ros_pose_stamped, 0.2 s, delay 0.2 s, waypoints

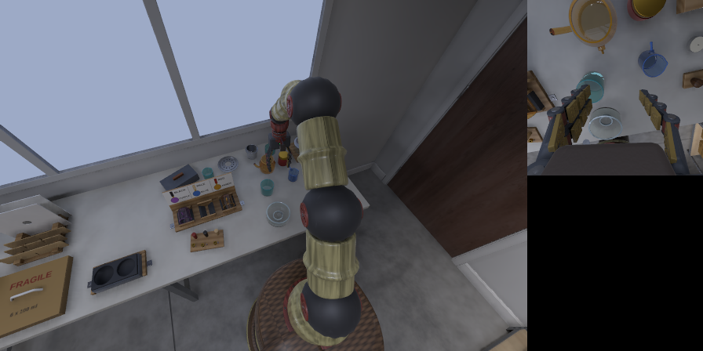R 625 -182 999, -16 3 -99, -24 -97 1, 82. Base. Camera 48 160 1807, 55 -24 -80, -41 -91 0
pose: {position: {x: 0.6252, y: -0.1817, z: 0.9990}, orientation: {x: -0.989, y: 0.121, z: 0.082, w: 0.005}}
gripper: {position: 0.0818}
base: {forward: 0.0000, left: 0.0000, turn_left: 0.000}

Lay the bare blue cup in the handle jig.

pose: {position: {x: 0.6343, y: -0.2337, z: 0.9907}, orientation: {x: -0.978, y: 0.128, z: 0.163, w: 0.012}}
gripper: {position: 0.0812}
base: {forward: 0.0007, left: -0.0007, turn_left: 0.000}
